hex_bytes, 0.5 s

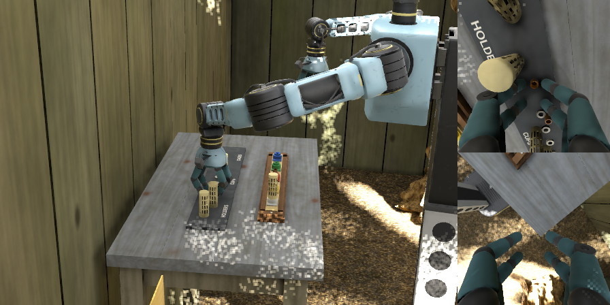R 291 556 2069, 0 100 0, -66 0 75, 34, tips 18 -25 131, 19 25 131, -19 25 131, -19 -26 131. L -39 708 1602, 0 100 0, -92 0 38, 22, tips 19 19 131, 19 -19 131, -19 -19 131, -19 19 131. Base. Camera 734, 0 35 94, 100 -1 0

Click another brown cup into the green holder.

800800800800800800AF4800800800800800800800800800800800800800800800800800800FFF80076F7FE80086B7FB80086C80180077E801800800800
